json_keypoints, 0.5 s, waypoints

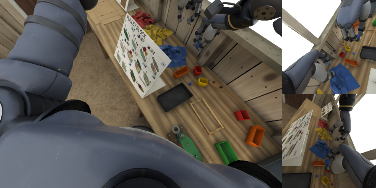R 514 -79 1181, -1 0 -100, 91 42 0, 9, tips 15 34 125, 24 56 126, 6 59 126, -10 43 56, -22 42 51. L 653 1 1182, 0 0 -100, -23 97 0, 24, tips 15 -27 124, 24 -66 125, 6 -66 125, -10 -40 66, -21 -39 60. Base. Head 20 66. Camera 110 22 1482, 38 14 -91, 33 -94 0
{"right": {"points": [515.0, -79.1, 1301.3, 501.2, -85.1, 1181.4, 527.5, -72.9, 1181.2], "thumb": [15.0, 33.9, 124.7], "index": [23.5, 56.4, 125.6], "middle": [5.6, 59.4, 125.5], "ring": [-10.0, 43.1, 55.7], "little": [-22.0, 42.2, 50.7]}, "left": {"points": [653.2, 1.3, 1302.2, 648.1, 22.5, 1182.2, 658.3, -20.3, 1182.3], "thumb": [15.1, -27.4, 124.2], "index": [23.8, -66.5, 124.9], "middle": [6.0, -66.4, 124.8], "ring": [-9.8, -40.3, 65.8], "little": [-21.0, -39.2, 59.7]}, "base": [0.0, 0.0, 0.000], "head": [0.341, 1.150]}

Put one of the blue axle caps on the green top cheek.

{"right": {"points": [511.5, -82.8, 1302.4, 502.1, -86.6, 1182.4, 520.2, -78.1, 1182.4], "thumb": [16.8, 50.2, 119.6], "index": [22.4, 49.0, 123.1], "middle": [5.5, 51.1, 122.1], "ring": [-10.4, 42.5, 56.0], "little": [-21.7, 42.2, 50.6]}, "left": {"points": [650.1, -3.0, 1304.0, 645.3, 18.8, 1184.0, 655.6, -24.4, 1184.0], "thumb": [15.3, -27.4, 124.3], "index": [23.8, -66.4, 124.9], "ring": [-9.8, -40.4, 65.9], "little": [-21.1, -39.2, 59.4]}, "base": [-71.4, 8.8, -0.253]}
